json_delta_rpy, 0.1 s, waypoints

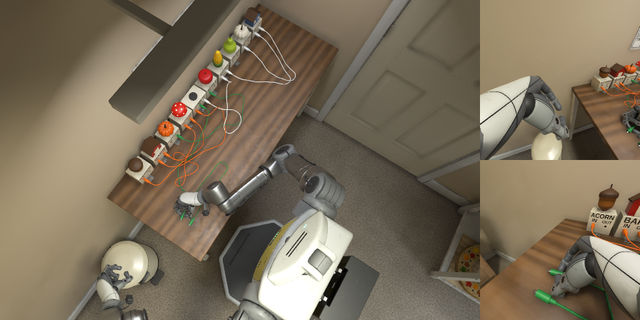R 491 50 2, -9 53 -84, 99 16 0, 0, tips 18 39 121, 19 60 122, 7 47 70, -11 45 62. L 519 337 202, 0 -54 -84, -100 0 0, 5, tips 17 -36 122, 18 -66 124, 7 -47 80, -11 -44 72. Base. Camera 245 128 1513, 11 -27 -96, -84 -54 6

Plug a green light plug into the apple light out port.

{"right": {"position": {"x": 0.4, "y": -0.5, "z": 6.6}, "rotation": {"roll": -0.1, "pitch": 0.1, "yaw": -0.7}, "thumb": {"thumb_x": 1.7, "thumb_y": 20.9, "thumb_z": -9.0}, "index": {"index_x": 4.2, "index_y": -19.0, "index_z": -11.5}, "middle": {"middle_x": 0.0, "middle_y": 1.5, "middle_z": -1.9}, "ring": {"ring_x": 0.0, "ring_y": 0.5, "ring_z": -1.1}}, "left": {"position": {"x": 0.2, "y": 0.7, "z": -0.5}, "rotation": {"roll": -0.1, "pitch": 0.1, "yaw": 0.5}, "grip": 0.04, "thumb": {"thumb_x": 0.3, "thumb_y": 0.1, "thumb_z": 0.0}, "index": {"index_x": 0.3, "index_y": 0.7, "index_z": -0.1}, "middle": {"middle_x": -0.1, "middle_y": -0.3, "middle_z": 0.4}, "ring": {"ring_x": 0.0, "ring_y": 0.0, "ring_z": -0.3}}, "base": {"forward": 0.0, "left": 0.7, "turn_left": 0.0}}
